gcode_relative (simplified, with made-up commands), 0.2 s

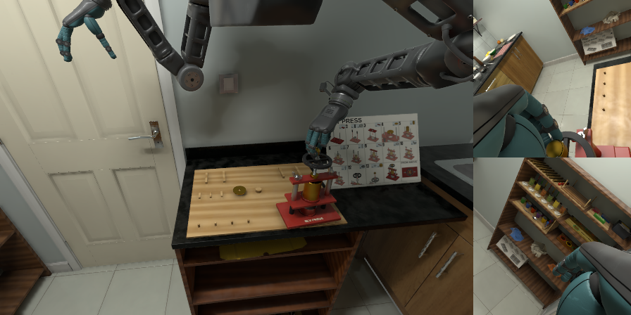R 411 -206 1401, 0 0 -100, 100 0 0, 96, tips 15 -12 123, 21 106 124, 4 106 125, -13 107 122. L -176 122 1138, 0 0 -100, -93 -38 0, 18, tips 15 -30 124, 24 -63 126, 7 -63 125, -10 -43 56. Base. Camera 250 593 1465, -28 -81 -51, -94 34 -2

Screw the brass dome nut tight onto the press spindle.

T2 G91 G1 X-4.7 Y1.9 Z-0.2 A-0.1 B0.1 C1.7 S3.4
